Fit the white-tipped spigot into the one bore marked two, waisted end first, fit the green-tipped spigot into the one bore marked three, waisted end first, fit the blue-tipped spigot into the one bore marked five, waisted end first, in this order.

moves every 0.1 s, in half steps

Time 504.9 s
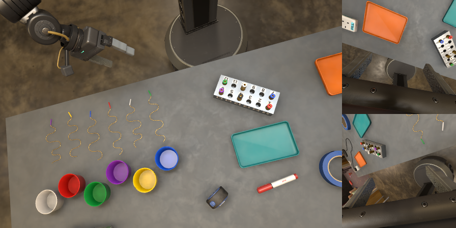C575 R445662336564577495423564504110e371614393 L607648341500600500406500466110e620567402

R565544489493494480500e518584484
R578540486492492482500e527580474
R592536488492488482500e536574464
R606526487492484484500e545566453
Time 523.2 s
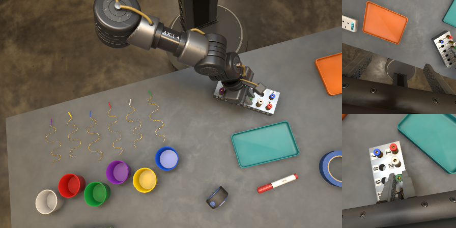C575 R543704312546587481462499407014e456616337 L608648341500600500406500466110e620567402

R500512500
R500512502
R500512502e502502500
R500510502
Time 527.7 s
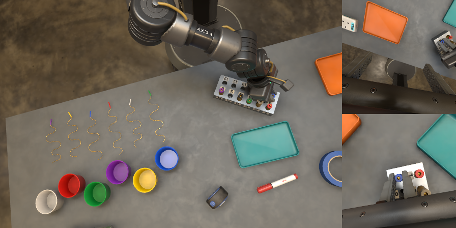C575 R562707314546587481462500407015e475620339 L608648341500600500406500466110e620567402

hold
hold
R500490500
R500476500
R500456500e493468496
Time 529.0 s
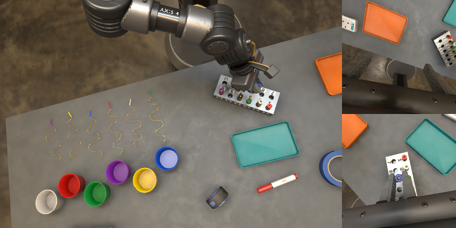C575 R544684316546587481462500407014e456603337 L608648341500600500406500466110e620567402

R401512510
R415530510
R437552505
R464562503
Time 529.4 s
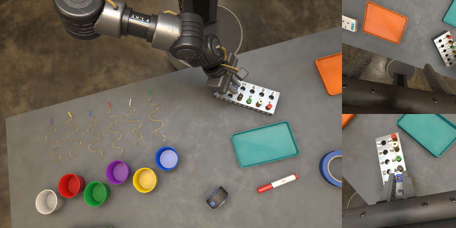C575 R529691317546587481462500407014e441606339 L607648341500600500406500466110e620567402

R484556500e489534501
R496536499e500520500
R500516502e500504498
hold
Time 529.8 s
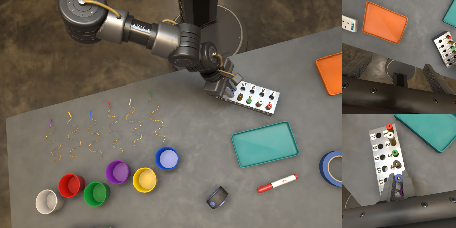C575 R528697317546587481462500407014e440611339 L608648341500600500406500466110e620567402

hold
hold
R500500500
R502504500
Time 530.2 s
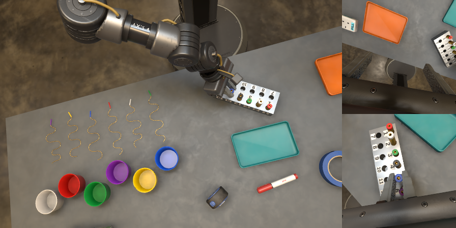C575 R528697317546587481462500407014e440611339 L608648341500600500406500466110e620567402

R502508500
R502510500
R500512500
R500512502
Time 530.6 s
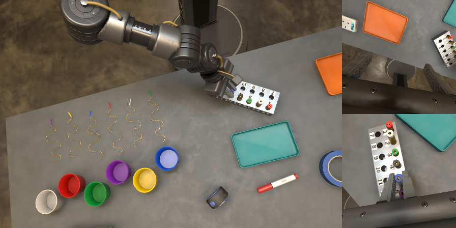C575 R528699317546587481462500407014e440612339 L608648341500600500406500466110e620567402

R500512502
R500512500
R500512500
R500512500
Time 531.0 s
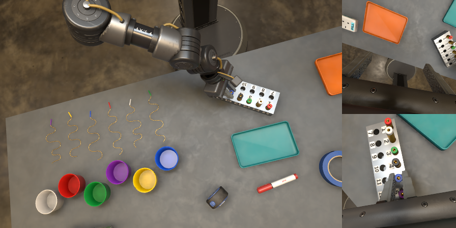C575 R528702318546587481462500407014e440614339 L608648341500600500406500466110e620567402

R500512500
R500512500
R500512500
R500512500
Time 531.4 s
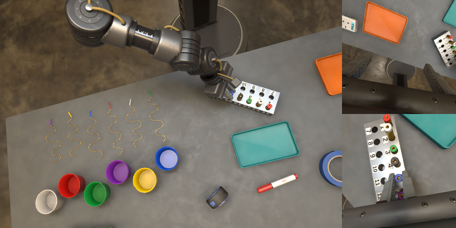C575 R528704317546587481462500407014e441616339 L608648341500600500406500466110e620567402

R500512500
R500512500
R500510500
R500506500
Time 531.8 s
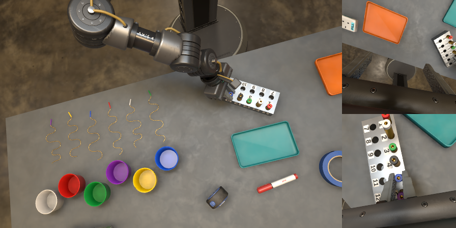C575 R528707318546587481462500407014e441617339 L608648341500600500406500466110e620567402

hold
hold
R500500500500500500510
R500500500500500500508
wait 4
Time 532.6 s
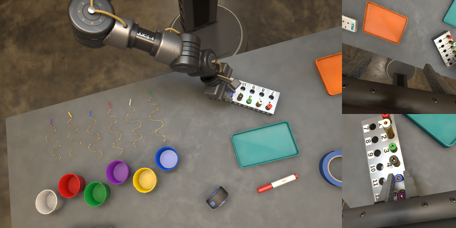C575 R528707317546587481462500407022e441618339 L608648341500600500406500466110e620567402

hold
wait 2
R500486502
R500470502
R500448500
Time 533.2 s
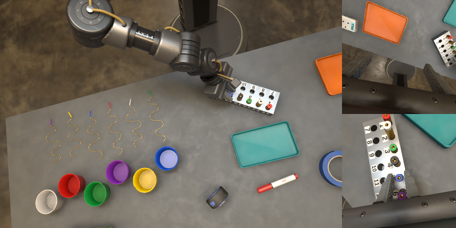C575 R528704318546587481462500407022e440616339 L608648341500600500406500466110e620567402

R500432500e492450498
R499422504
R493420511
R480430532
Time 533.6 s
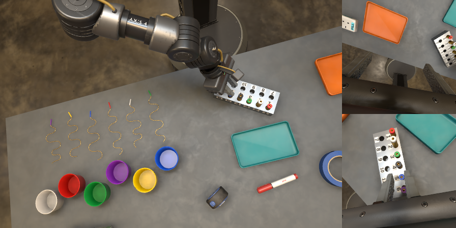C575 R528692318546587481462500407022e438607339 L608648341500600500406500466110e620567402

R468440552
R461454566e455462514
R461464566
R468476556
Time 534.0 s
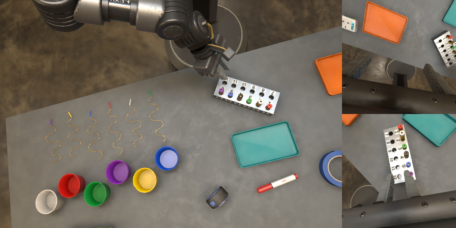C575 R521680329546586481462500407022e430599341 L607648341500600500406500466110e620567402

R478484540
R489492520
hold
hold
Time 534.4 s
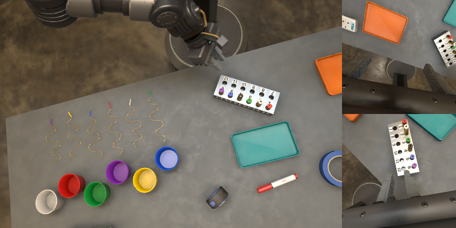C575 R518678335546587481462500407022e427598343 L608648341500600500406500466110e620567402

hold
R500500502
hold
hold
hold
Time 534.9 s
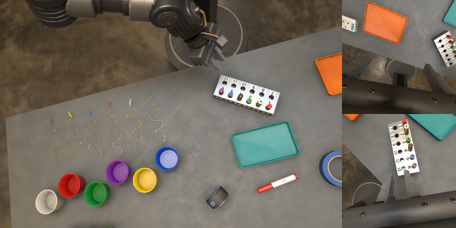C575 R518678335546587481462500407022e427598343 L608648341500600500406500466110e620567402

hold
hold
hold
hold
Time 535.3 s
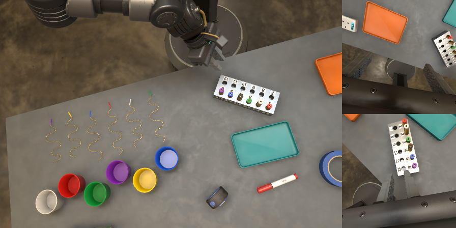C575 R518678335546587481462500407022e427598343 L608648341500600500406500466110e620567402

hold
hold
hold
hold
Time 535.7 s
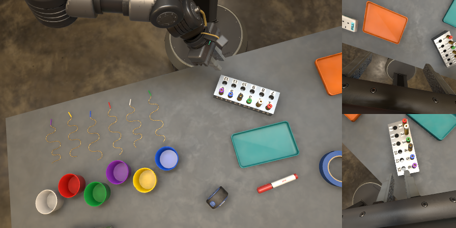C575 R518678335546587481462500407022e427598343 L608648341500600500406500466110e620567402

done
